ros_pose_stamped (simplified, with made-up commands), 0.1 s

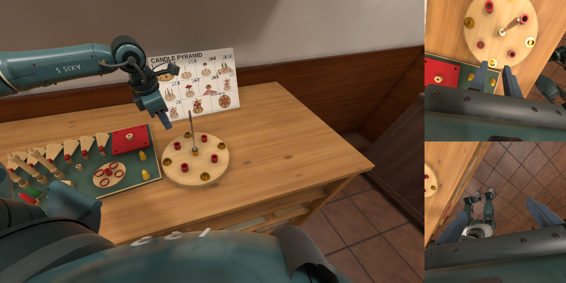R 387 -285 535, 0 0 -100, 0 -100 0, 110. L 429 323 218, 17 -12 -98, -67 -74 -3, 28. Base. Head 23 46. Camera 103 32 556, 64 27 -72, 39 -92 0
right_pose: {position: {x: 0.3865, y: -0.2853, z: 0.5348}, orientation: {x: -1.000, y: 0.000, z: 0.000, w: 0.000}}
right_gripper: {position: 0.1100}
left_pose: {position: {x: 0.4290, y: 0.3233, z: 0.2180}, orientation: {x: 0.927, y: -0.361, z: 0.102, w: 0.026}}
left_gripper: {position: 0.0285}
base: {forward: 0.0000, left: 0.0000, turn_left: 0.000}
head: {pan: 0.398, tilt: 0.801}

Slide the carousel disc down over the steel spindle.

right_pose: {position: {x: 0.3866, y: -0.2858, z: 0.5346}, orientation: {x: -1.000, y: 0.000, z: 0.000, w: 0.000}}
left_pose: {position: {x: 0.3915, y: 0.3631, z: 0.1845}, orientation: {x: 0.940, y: -0.291, z: 0.174, w: 0.041}}
left_gripper: {position: 0.0361}
base: {forward: 0.0001, left: -0.0001, turn_left: 0.000}
head: {pan: 0.396, tilt: 0.799}
